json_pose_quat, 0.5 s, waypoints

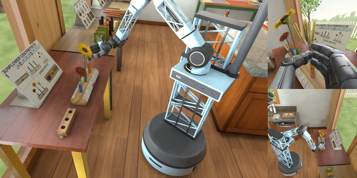R 436 -651 205, 98 -11 -16, -13 -99 -10, 0, tips 0 -11 172, 30 3 172, 0 7 174, -30 3 175. Base. Camera 1142 337 881, -61 -48 -63, -66 75 7
{"arm": {"position": [0.436, -0.651, 0.205], "rotation": [0.006, 0.759, -0.081, 0.646], "gripper": 0.000, "thumb": [0.000, -0.011, 0.172], "index": [0.030, 0.003, 0.172], "middle": [0.000, 0.007, 0.174], "ring": [-0.030, 0.003, 0.175]}, "base": [0.000, 0.000, 0.000]}

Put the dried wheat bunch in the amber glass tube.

{"arm": {"position": [0.437, -0.653, 0.203], "rotation": [-0.011, 0.766, -0.070, 0.640], "thumb": [0.000, 0.010, 0.161], "index": [0.030, -0.002, 0.171], "middle": [0.000, -0.003, 0.172], "ring": [-0.030, -0.005, 0.171]}}
